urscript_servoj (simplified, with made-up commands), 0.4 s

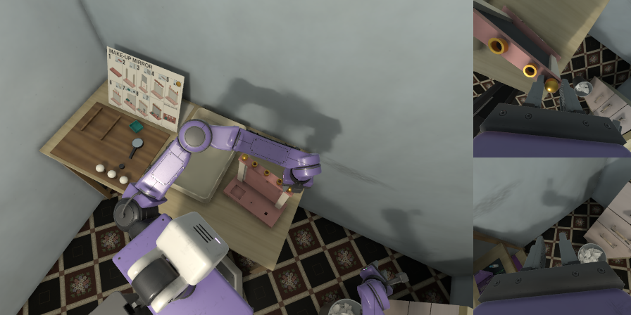R joints 83 89 81 114 -121 -51 -110, 553 -440 925, 70 -12 -71, -17 -98 -1, 30. L joints 120 7 65 78 96 93 70, 515 -19 1038, 1 0 -100, 61 -79 0, 33. Torso joints 751. Base. Camera 116 -76 1935, 34 28 -89, 70 -71 4
right: servoj([1.4554, 1.5452, 1.4152, 1.9981, -2.1066, -0.8888, -1.9132])
right: rq_move(175)
left: servoj([2.0894, 0.1255, 1.1268, 1.3600, 1.6722, 1.6264, 1.2265])
left: rq_move(165)
set_torso([0.751])
set_base([0.000, 0.000, 0.0000])

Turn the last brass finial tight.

right: servoj([1.4546, 1.5447, 1.4146, 1.9980, -2.1083, -0.8882, -1.9119])
left: servoj([2.0981, 0.1213, 1.1159, 1.3618, 1.6891, 1.6196, 1.5633])
left: rq_move(164)
set_base([0.000, 0.000, 0.0002])
